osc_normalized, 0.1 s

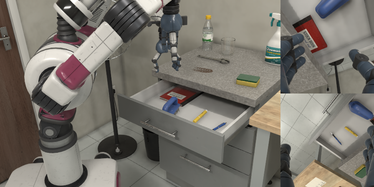R 531 -4 1131, 0 0 -100, 0 100 0, 126, tips 0 -75 145, 23 74 147, 0 74 147, -23 74 147. L 536 290 948, 0 0 -100, -97 -25 0, 77, tips 0 48 145, 23 -47 147, 0 -47 147, -23 -47 147. Camera 405 -1100 1518, 0 89 -45, 100 -3 -7

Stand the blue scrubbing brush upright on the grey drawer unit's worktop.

[0.000, 0.000, 0.000, 0.000, 0.000, 0.000, -1.00, 0.000, 0.000, 0.000, 0.000, 0.000, 0.000, 0.000, 0.000, 0.000, 0.000, 0.000, 0.000, 0.005, -0.063, -0.041, -0.002, -0.003, -0.113, -0.24, 0.000, 0.000, 0.000, 0.000, 0.000, 0.000, 0.000, 0.000, 0.000, 0.000, 0.000, 0.000]
